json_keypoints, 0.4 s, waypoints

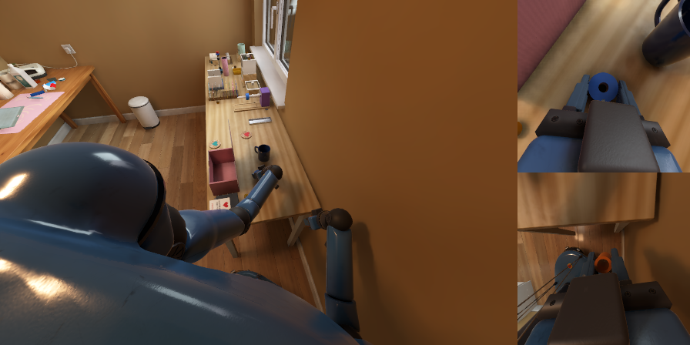R 467 -22 95, 24 29 -93, 73 -68 -3, 28. L 635 338 21, 31 58 -76, 88 -47 0, 51. Base. Camera 96 36 842, 53 29 -79, 48 -88 0
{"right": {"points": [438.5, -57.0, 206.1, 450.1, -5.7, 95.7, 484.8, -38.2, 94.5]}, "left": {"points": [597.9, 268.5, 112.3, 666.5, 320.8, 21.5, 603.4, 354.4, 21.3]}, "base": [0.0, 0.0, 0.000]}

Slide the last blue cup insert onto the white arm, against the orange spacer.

{"right": {"points": [429.1, -57.9, 212.0, 454.7, -14.7, 102.6, 469.7, -28.0, 102.7]}, "left": {"points": [594.8, 262.1, 120.9, 658.3, 317.0, 30.1, 605.4, 345.2, 29.9]}, "base": [0.1, -0.1, 0.000]}
